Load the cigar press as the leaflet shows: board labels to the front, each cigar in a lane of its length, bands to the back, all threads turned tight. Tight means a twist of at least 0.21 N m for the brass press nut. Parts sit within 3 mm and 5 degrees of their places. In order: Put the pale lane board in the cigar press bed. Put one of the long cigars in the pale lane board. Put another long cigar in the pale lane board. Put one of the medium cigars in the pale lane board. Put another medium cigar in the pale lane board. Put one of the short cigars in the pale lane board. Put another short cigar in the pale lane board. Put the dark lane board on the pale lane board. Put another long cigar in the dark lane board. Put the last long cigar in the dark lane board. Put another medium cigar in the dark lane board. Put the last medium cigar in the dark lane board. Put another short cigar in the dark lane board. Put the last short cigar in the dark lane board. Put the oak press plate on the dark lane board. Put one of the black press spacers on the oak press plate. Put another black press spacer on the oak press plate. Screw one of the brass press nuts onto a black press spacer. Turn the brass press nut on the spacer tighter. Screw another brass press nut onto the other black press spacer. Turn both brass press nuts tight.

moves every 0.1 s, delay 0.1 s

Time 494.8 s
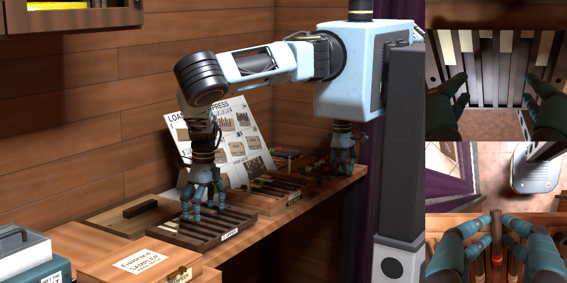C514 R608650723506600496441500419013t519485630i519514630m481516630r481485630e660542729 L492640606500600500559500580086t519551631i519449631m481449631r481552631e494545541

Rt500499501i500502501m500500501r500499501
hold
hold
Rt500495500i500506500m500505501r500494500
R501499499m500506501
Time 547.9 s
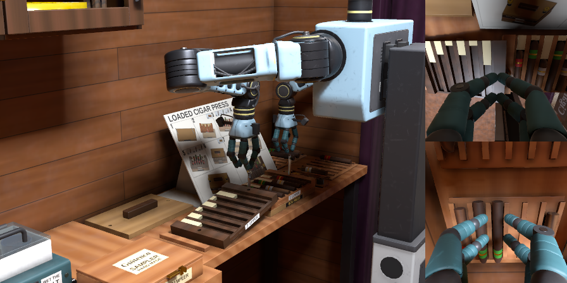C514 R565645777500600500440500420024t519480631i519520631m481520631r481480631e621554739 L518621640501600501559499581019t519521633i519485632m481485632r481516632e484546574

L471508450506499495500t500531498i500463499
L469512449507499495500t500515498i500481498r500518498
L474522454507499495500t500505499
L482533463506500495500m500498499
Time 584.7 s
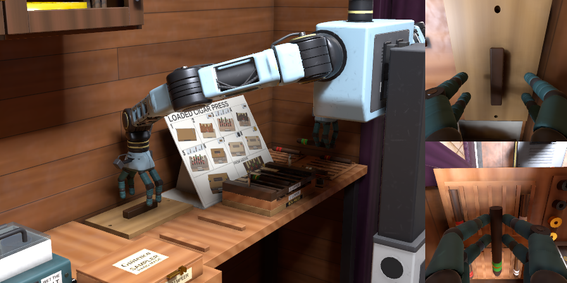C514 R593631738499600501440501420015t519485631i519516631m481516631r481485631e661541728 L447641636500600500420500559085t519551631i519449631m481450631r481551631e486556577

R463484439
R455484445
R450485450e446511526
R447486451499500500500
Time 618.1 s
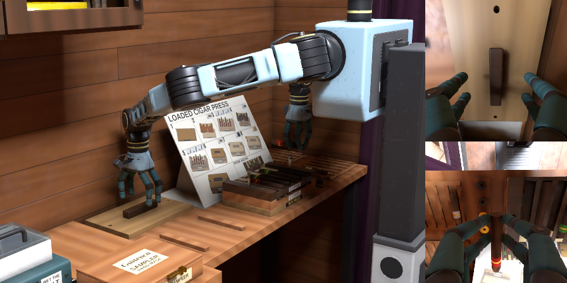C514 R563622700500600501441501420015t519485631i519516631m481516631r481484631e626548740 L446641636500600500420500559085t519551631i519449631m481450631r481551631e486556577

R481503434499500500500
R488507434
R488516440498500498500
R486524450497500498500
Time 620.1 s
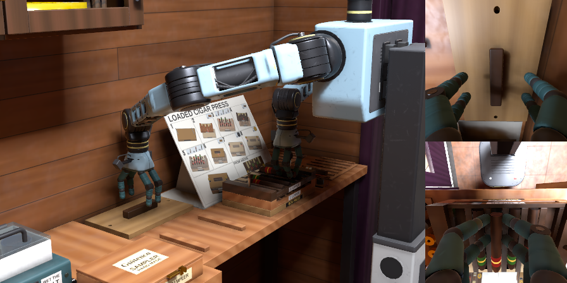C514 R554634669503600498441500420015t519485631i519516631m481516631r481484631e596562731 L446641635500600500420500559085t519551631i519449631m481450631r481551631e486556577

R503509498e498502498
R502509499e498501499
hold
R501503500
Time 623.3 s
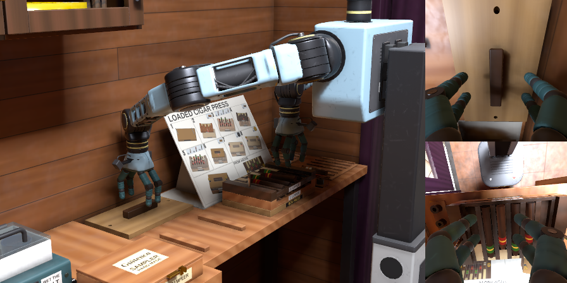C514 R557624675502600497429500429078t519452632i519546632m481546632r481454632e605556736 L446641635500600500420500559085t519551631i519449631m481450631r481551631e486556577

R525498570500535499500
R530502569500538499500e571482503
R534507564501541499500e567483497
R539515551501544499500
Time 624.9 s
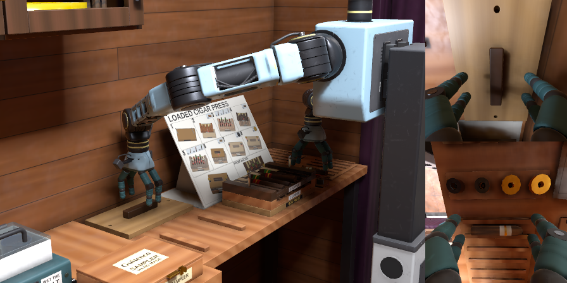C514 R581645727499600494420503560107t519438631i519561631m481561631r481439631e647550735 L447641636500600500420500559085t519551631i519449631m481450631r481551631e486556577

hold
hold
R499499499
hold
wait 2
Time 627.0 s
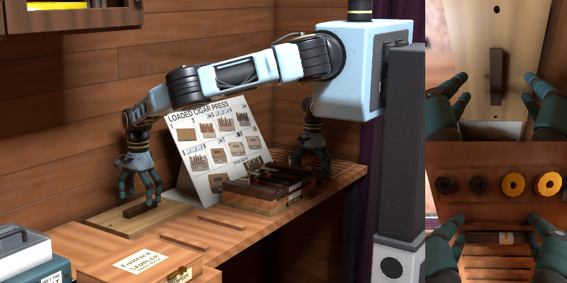C514 R581651727499600494420503560093t519445631i519555631m481557631r481443631e644552735 L447641636500600500420500559085t519551631i519449631m481450631r481551631e486556577

Rt500504501i500493502m500492502r500509502
Rt500505501i500492501m500490502r500510502
Rm500490501
Rt500502500
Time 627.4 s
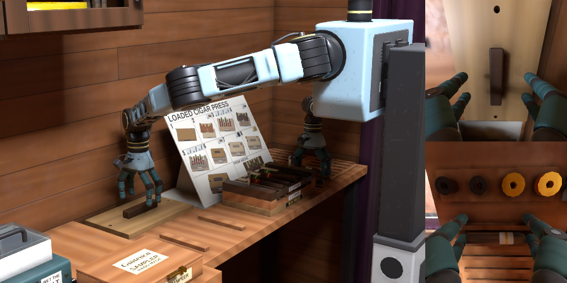C514 R581651727499600494420503560080t519450632i519546633m481556632r481444632e644552735 L447641636500600500420500559085t519551631i519449631m481450631r481551631e486556577

R500498499
R500488498t500496499i500508499m500497500r500502500
R499476495r500502500
R494464485498500502500t500496499m500496500r500503499
R488458473496500503500i500503499r500504499
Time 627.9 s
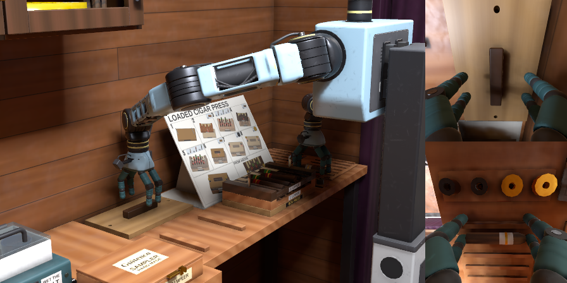C514 R581647726499600494420502560089t519447632i519552632m481557631r481443631e646550735 L447641636500600500420500559085t519551631i519449631m481450631r481551631e486556577

R483456462494500504500m500495500r500505500
R479457455493500505500
R475459453492500506500m500494501r500506501
R470462454492500506500e483498507
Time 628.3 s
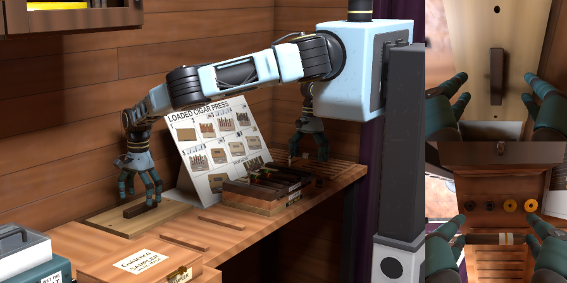C514 R575632714494599488420502560092t519446631i519554631m481556630r481443630e647548735 L447641636500600500420500559085t519551631i519449631m481450631r481551631e486556577

R464467454492500506500m500493501r500507501e470500510
R459474453493500505500e461506512
R459483450493500505500r500508502e454511510
R462492445494500504500m500492502e450515508
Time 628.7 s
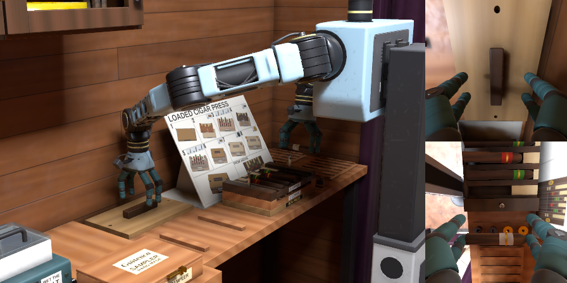C514 R563622699488597480420502560092t519446631i519554631m481556630r481444630e636549738 L447641636500600500420500559085t519551631i519449631m481450631r481551631e486556577

R468498441495500504500
R472502437496500504500m500491502r500509502
R471505438
R467508440m500490502
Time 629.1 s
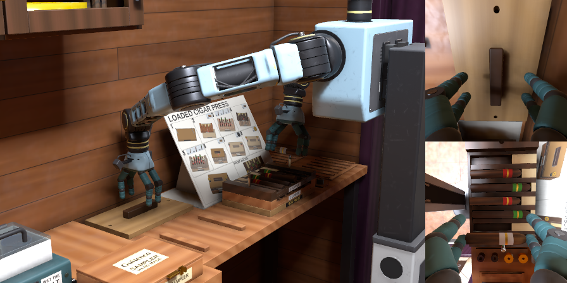C514 R552621680484596475420502560092t519446631i519554631m481556631r481444631e618556738 L446641636500600500420500559085t519551631i519449631m481450631r481551631e486556577

R463510443499500502500r500510502
R461511444500500502500m500489502e434521476
R462514447r500511502e439519471
R466516452501500502500e447518469
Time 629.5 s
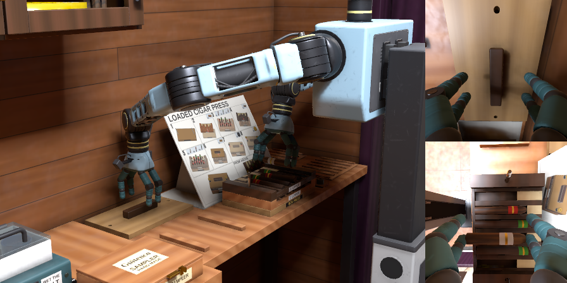C514 R540625661483595475420502560092t519446631i519554631m481556631r481444631e596563731 L446641636500600500420500559085t519551631i519449631m481450631r481551631e486556577

R475521464m500488502e464517474
R485522477500500502500r500512502
R494518489
Rm500487502
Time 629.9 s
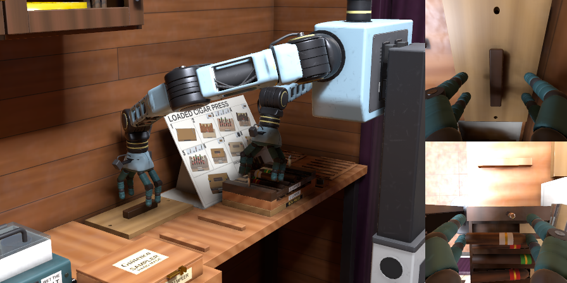C514 R532631649482595476420501560092t519446631i519554631m481556631r481444631e587568723 L446641635500600500420500559085t519551631i519449631m481450631r481551631e486556577

Rm500487501r500513501
Rm500486501
hold
Rr500514502
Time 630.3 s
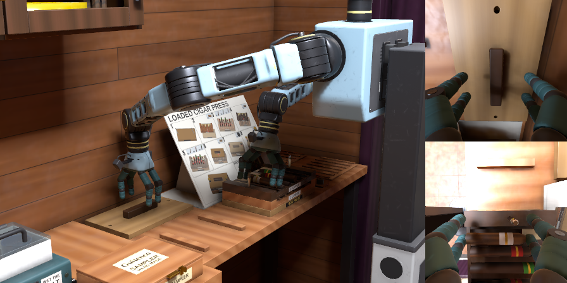C514 R531633649482595475420500560092t519446631i519554631m481556631r481444631e587569723 L446641635500600500420500559085t519551631i519449631m481450631r481551631e486556577

Rm500486502r500514502
Rm500485502
Rr500515502
R502500501
Rm500484502
Rr500516502
hold
R501499500m500483502
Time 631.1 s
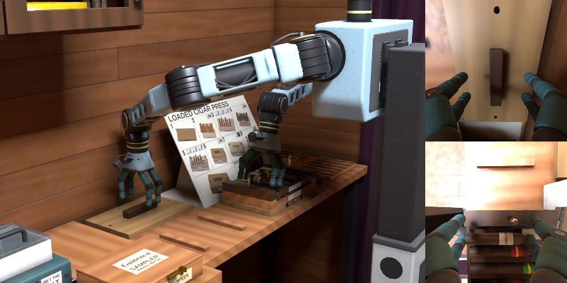C514 R531633649482595475420500560092t519446631i519554631m481556631r481444631e587569723 L446641635500600500420500559085t519551631i519449631m481450631r481551631e486556577

Rr500517502
R501501500
R501505500
R501508500m500482502r500518502
R501509500
R502507500
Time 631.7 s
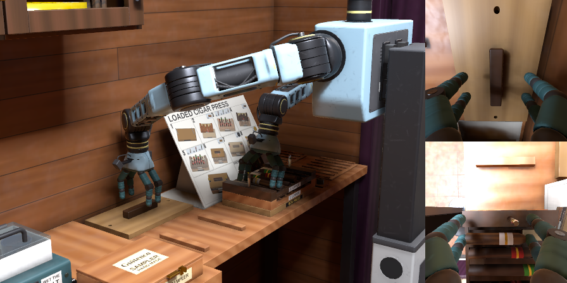C514 R531635649482595475420500560092t519446631i519554631m481556631r481444631e587570723 L446641635500600500420500559085t519551631i519449631m481450631r481551631e486556577

Rm500481502r500519502
R502502500
hold
Rr500520502
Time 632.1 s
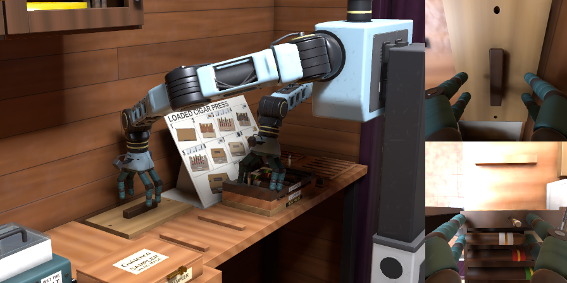C514 R531637649482595475420500560092t519446631i519554631m481556631r481444631e587570722 L446641635500600500420500559085t519551631i519449631m481450631r481551631e486556577

Rm500480502
Rt500494500i500506500m500486504r500514504
Rt500486499i500514499m500496505r500504505
Rm500498505r500501505
Rm500500503r500499503
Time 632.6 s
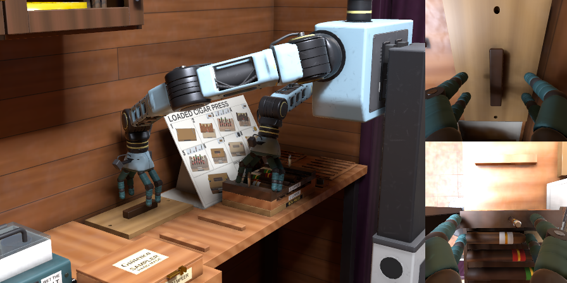C514 R531636649481595475420500560112t519434631i519565631m481557634r481443634e587570722 L446641635500600500420500559085t519551631i519449631m481450631r481551631e486556577

Rm500501501r500498501
Rm500503500r500497500
R501500500m500505499r500495499
Rm500506498r500494498
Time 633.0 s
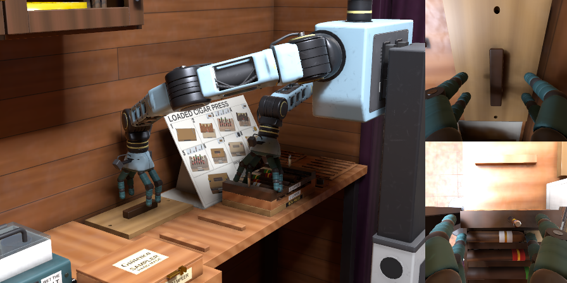C514 R531636649482595475420500560112t519432630i519568630m481560634r481440635e587570723 L446641635500600500420500559085t519551631i519449631m481450631r481551631e486556577

R501498500m500506497r500494497
R502491500m500506497r500495497
R502484500m500504497r500496497
R502478500
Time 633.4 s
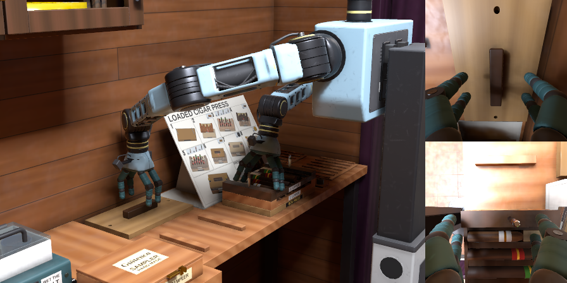C514 R531634649482595475420500560112t519432630i519568630m481567631r481434631e587569723 L446641635500600500420500559085t519551631i519449631m481450631r481551631e486556577

R501477500
R501483500
hold
hold
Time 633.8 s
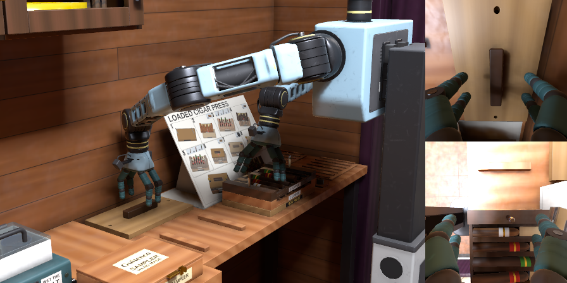C514 R531628649481595475420500560112t519432630i519568630m481568630r481432630e587567724 L446641635500600500420500559085t519551631i519449631m481450631r481551631e486556577

R501499500
hold
hold
hold
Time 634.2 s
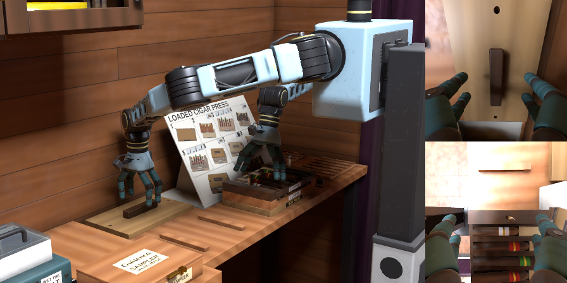C514 R531628649482595475420500560112t519432630i519568630m481568630r481432630e587567724 L446641635500600500420500559085t519551631i519449631m481450631r481551631e486556577

R508500510505500496500t500491494i500509494m500509494r500491494
R515501522512500491500e495488503
R526503538520500485500e492482503
R533504549526500481500
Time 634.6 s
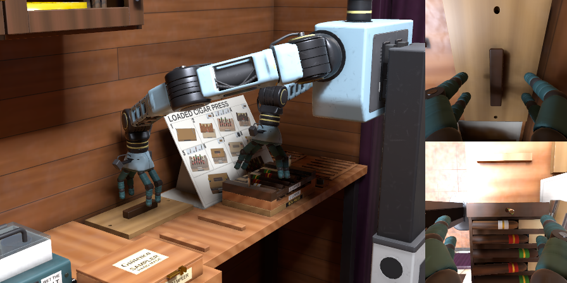C514 R535629655489598485420500560112t519424625i519576625m481575625r481424625e586564725 L446641635500600500420500559085t519551631i519449631m481450631r481551631e486556577

R536504553528500478500
R535504552528500479500m500501500
R529503543524500482500
R523502533519500486500
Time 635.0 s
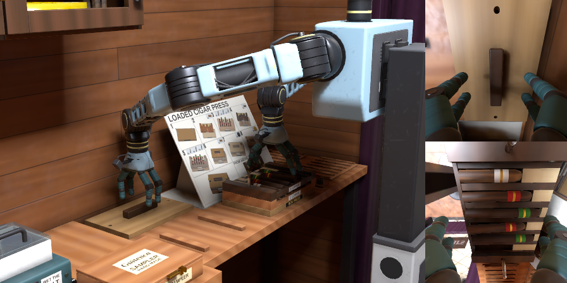C514 R546630673510598515420500559112t519423624i519577624m481577624r481423624e584560725 L446641635500600500420500559085t519551631i519449631m481450631r481551631e486556577

R514501520512500491500
hold
hold
hold
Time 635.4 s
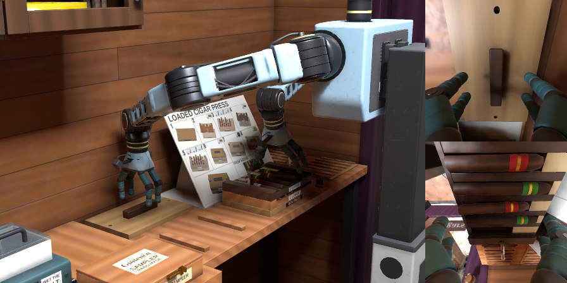C514 R549631678518595525419500559112t519423624i519577624m481577624r481423624e583559724 L446641635500600500420500559085t519551631i519449631m481450631r481551631e486556577

hold
R502508500
R502516499500501499500
R502521499
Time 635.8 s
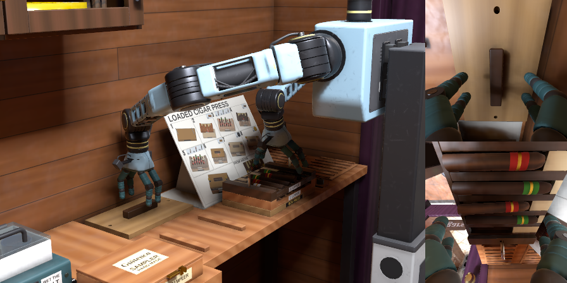C514 R550633678518595525420500560112t519423624i519577624m481577624r481423624e582560724 L446641635500600500420500559085t519551631i519449631m481450631r481551631e486556577

R501519499e498506496
R500513501
R498506503
R497501504
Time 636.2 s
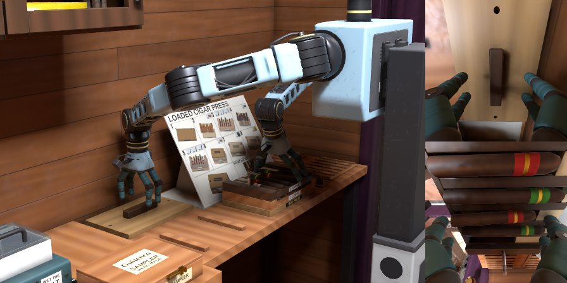C514 R549638678519595525420500560112t519423624i519577624m481577624r481423624e582562723 L446641635500600500420500559085t519551631i519449631m481450631r481551631e486555577

R496500504
hold
R499499501
R503497499
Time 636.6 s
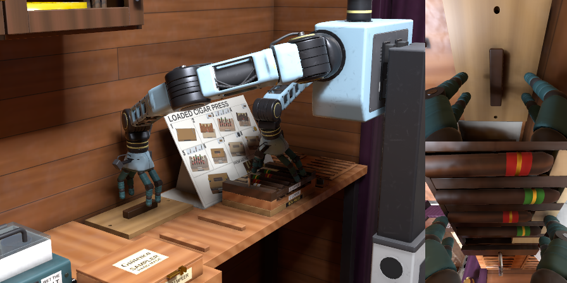C514 R548638679519595525420500560112t519423624i519577624m481577624r481423624e582562723 L446641635500600500420500559085t519551631i519449631m481450631r481551631e486555577

R505493497
R505484497
R503477498
R502480500
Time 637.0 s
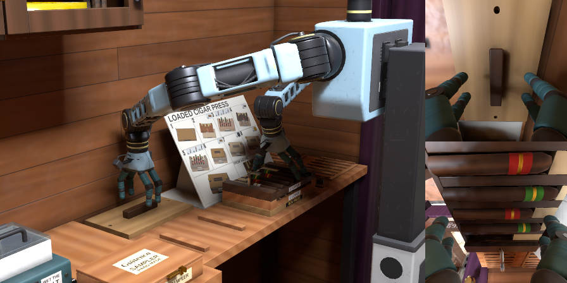C514 R549634678519595525420500560112t519423624i519577624m481577624r481423624e582560724 L446641635500600500420500559085t519551631i519449631m481450631r481551631e486555577

R502488500
R502496500500500500500
R501499500
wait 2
R511502513495500504500t500511507i500489507m500488507r500511507
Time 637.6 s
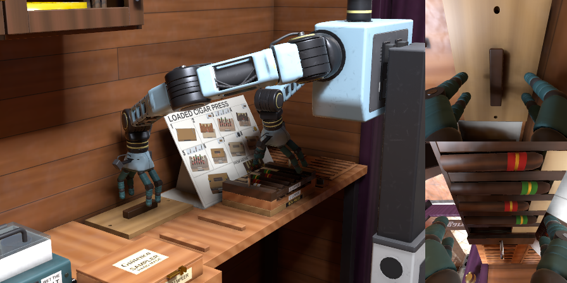C514 R549631678519595525420500560112t519423624i519577624m481577624r481423624e582559724 L446641635500600500420500559085t519551631i519449631m481450631r481551631e486555577

R522504528490500507500
R537503546486500511500t500512505i500489505m500488505r500511505e581485542
R547502558483500512500t500504501i500495502m500495502r500505502e606477540
R551501566481500513500t500515504i500477506m500477506r500523506
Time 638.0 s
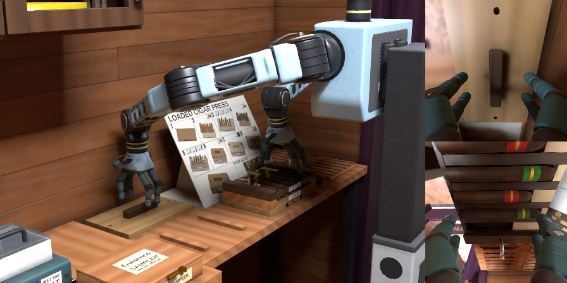C514 R555632688511598514420501560112t519435631i519566630m481565631r481434631e604555736 L446642635500600500420500559085t519551631i519449631m481450631r481551631e486556577

R549502570481501514500t500506502i500491503m500491503r500509503
R543505574481501514500t500517503i500474504m500475503r500526504
R537509578481501514500t500500499i500500499m500501499r500500499
R530512582481501514500t500509501i500485501m500486501r500514501
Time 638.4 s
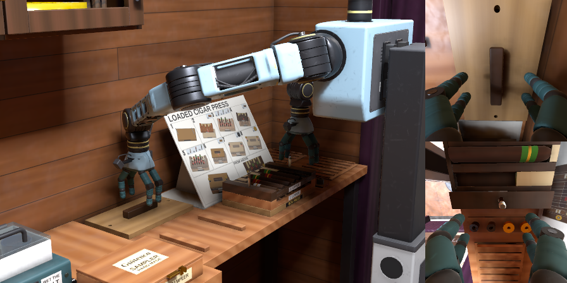C514 R570634710496600491420502560083t519448634i519547635m481547635r481453635e642547737 L447641636500600500420500559085t519551631i519449631m481450631r481551631e486556577

R521513583481501514500t500489497i500515496m500516496r500485496
R498512577484500513500
R472509569488500511500m500515496r500485496
R448506556492500508500t500497499e442516516
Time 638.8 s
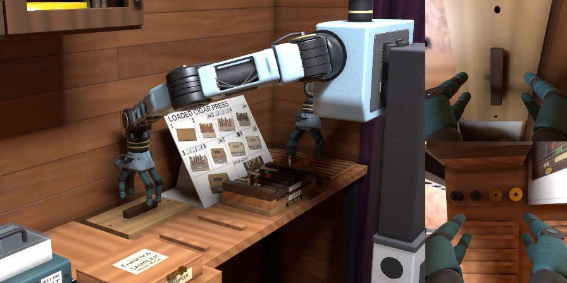C514 R574638737482594470420504560100t519440632i519557633m481557633r481443633e645547736 L447641636500600500419500559085t519551631i519449631m481450631r481551631e486556577

R433504546495500505500e428519514
R428503538497500504500e421520508
R431504532498500503500
R445509524
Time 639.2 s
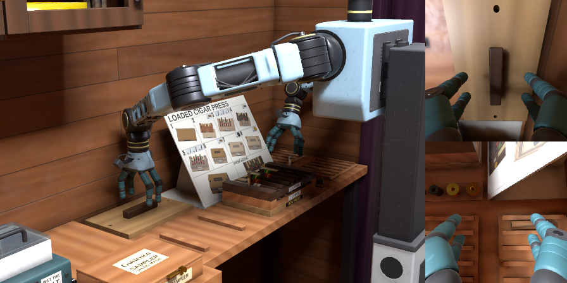C514 R553640753476590463420504560106t519439631i519561631m481561631r481439631e621554739 L446641636500600499420500559085t519551631i519449631m481450631r481551631e486555577

R461513516
R478512508
hold
hold
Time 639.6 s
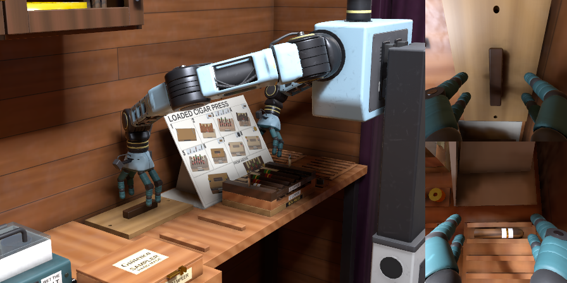C514 R540643759475589462420503560106t519439631i519561631m481561631r481439631e607560735 L446641636500600500420500559085t519551631i519449631m481450631r481551631e486555577

hold
hold
hold
hold
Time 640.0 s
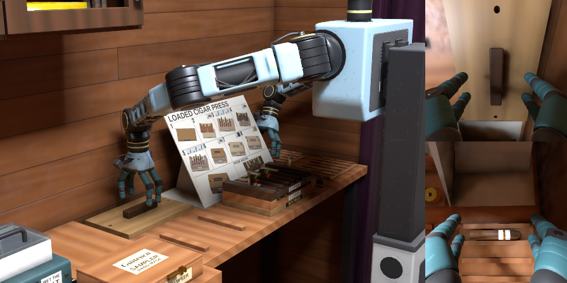C514 R540644759475589462420503560106t519439631i519561631m481561631r481439631e607560735 L447641636500600500420500559085t519551631i519449631m481450631r481551631e486555577

R500499498
R500499496
hold
hold
hold
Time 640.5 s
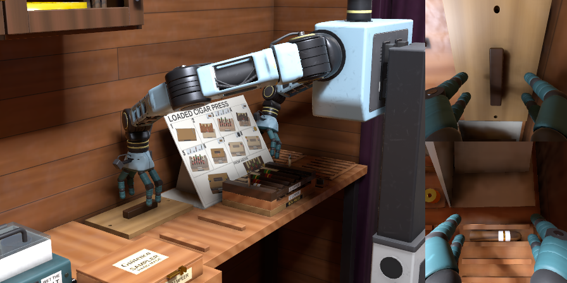C514 R540644758475589463420503560106t519439631i519561631m481561631r481439631e607560736 L447641636500600500420500559085t519551631i519449631m481450631r481551631e486555577

hold
R502504499499499501500
R502510499
R502514499
R502514498
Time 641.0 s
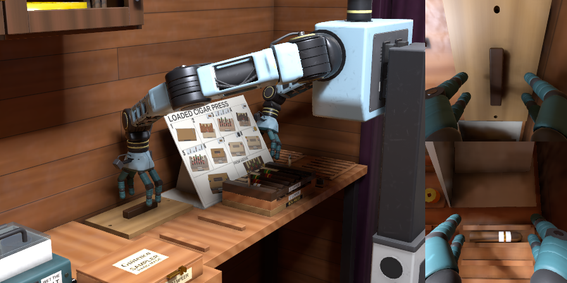C514 R540646758475589461419503559106t519439631i519561631m481561631r481439631e605562734 L447641636500600500420500559085t519551631i519449631m481450631r481551631e486555577

R502510498
hold
hold
hold
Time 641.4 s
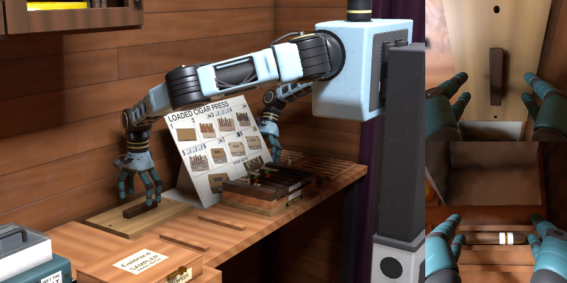C514 R540649758475589461419503559106t519439631i519561631m481561631r481439631e604564733 L447641636500600500420500559085t519551631i519449631m481450631r481551631e486555577

hold
Rt500505500i500496500m500495500r500505500
hold
Rt500505500i500496500m500495500r500505500
Rt500503500i500496500m500496500r500504500
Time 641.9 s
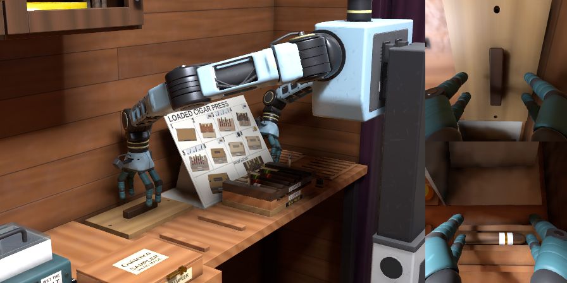C514 R540649758475589461419503559096t519444631i519556632m481557631r481443631e604564733 L446641636500600500420500559085t519551631i519449631m481450631r481551631e486555577

Ri500497501m500495501r500505501
Rt500504501i500493501m500491502r500509502
R502493498t500504501m500491502
R504481496i500495501m500491502
R514473489501500500500
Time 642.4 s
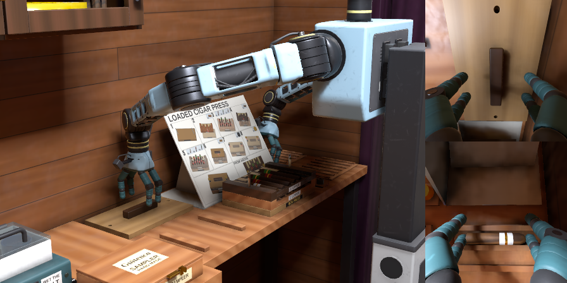C514 R540648758475589461419503559086t519448632i519550632m481556631r481444631e606562734 L446641636500600500420500559085t519551631i519449631m481450631r481551631e486555577

R528469478501500499500e552470516
R542473467501500499500e564469512
R551477459501500499500e568471505
R555481455501500499500e568475497
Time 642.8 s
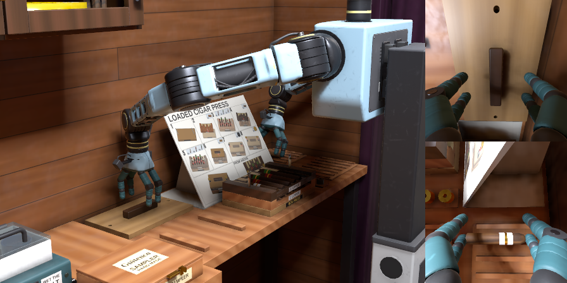C514 R549639752475590464419502559083t519449632i519549633m481556631r481444631e625552739 L447641636500600500420500559085t519551631i519449631m481450631r481551631e486556577

R556483454
R551483451501500498500
R543481446
R530479441501500497500
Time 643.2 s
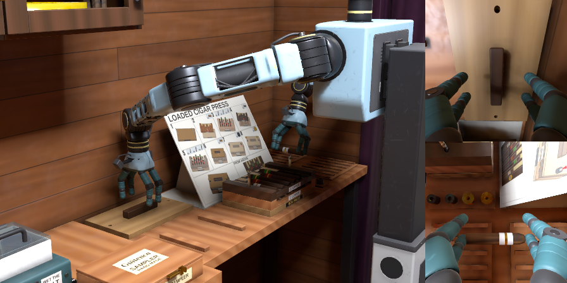C514 R567634737476591466420501560083t519449632i519549633m481556631r481444631e646546736 L447641636500600500419500559085t519551631i519449631m481450631r481551631e486556577

R514477436501499497500
R501476434502499497500
R492476432502499497500
R482478435502500497500
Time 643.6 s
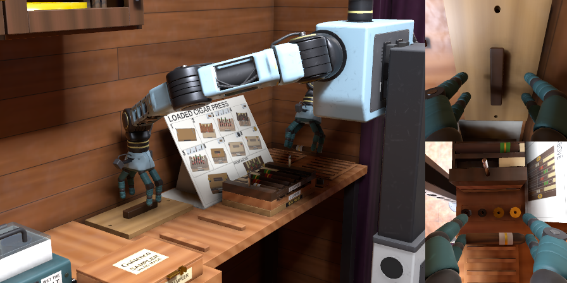C514 R572626717479593469420502560083t519449632i519549633m481556631r481444631e653544733 L447641636500600500420500559085t519551631i519449631m481450631r481551631e486556577

R471482440502500497500
R462487444502500498500e446508520
R459494443502500498500e433510519
R466505446502500499500e434512513
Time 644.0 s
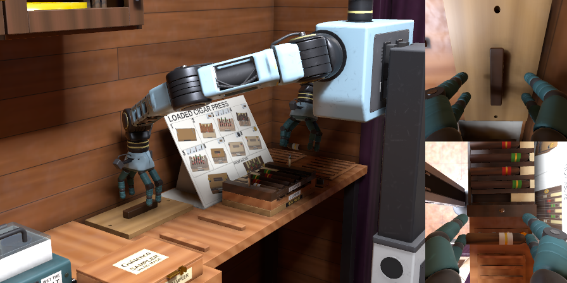C514 R563621697482594472420503560083t519449632i519549633m481556631r481444631e638546738 L447641636500600500420500559085t519551631i519449631m481450631r481551631e486556577

R480519452503500500500
R494530465
R503533482502500502500
R505528496
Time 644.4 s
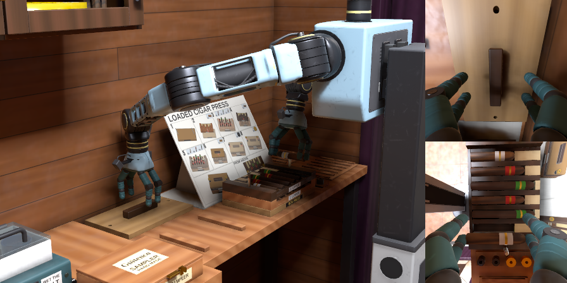C514 R556627683483595475420502560083t519449632i519549633m481556631r481444631e624552739 L446641635500600500420500559085t519551631i519449631m481450631r481551631e486556577

R505517502
hold
hold
hold
